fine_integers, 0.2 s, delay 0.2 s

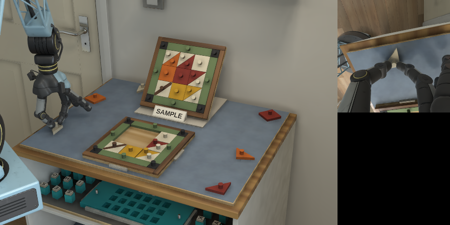R 409 364 46, 0 0 -100, 96 26 0, 10, tips 0 -17 176, 30 117 163, 0 16 178, -30 118 163. Base. Camera -130 -1101 864, 49 73 -47, 82 -57 -2
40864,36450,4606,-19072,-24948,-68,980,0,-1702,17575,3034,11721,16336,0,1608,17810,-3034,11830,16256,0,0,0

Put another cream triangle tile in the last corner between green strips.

41932,35442,8197,-17913,-25821,-176,0,0,-1407,17514,3034,11020,16841,0,1274,17685,-3034,11582,16482,6,0,0
